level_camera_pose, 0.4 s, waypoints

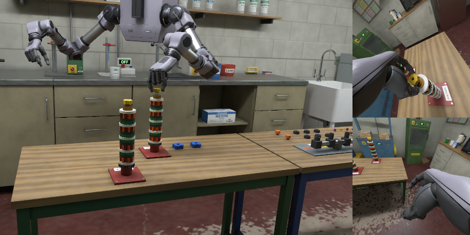R -677 170 1697, 45 89 -4, -18 5 -98, 40, tips 15 9 124, 24 84 126, 5 43 74, -11 40 66, -27 38 59. L -64 211 1336, 0 100 1, 74 -1 67, 21, tips 15 -21 124, 23 -71 126, 5 -44 66, -12 -41 59, -27 -39 53. Base. Camera 493, 1 24 97, 100 -6 0
R331543674545589496482505402040t500500500i500500500m500500500r500500500l500500500 L484553584500600501574499567021t500500500i500500500m500500500r500500500l500500500 B500500500

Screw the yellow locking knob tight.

R331543674545589496482505402039i499500500m500500499 L484553585500600500504500600021t501500500i500499500m500500508r500502507l500502505
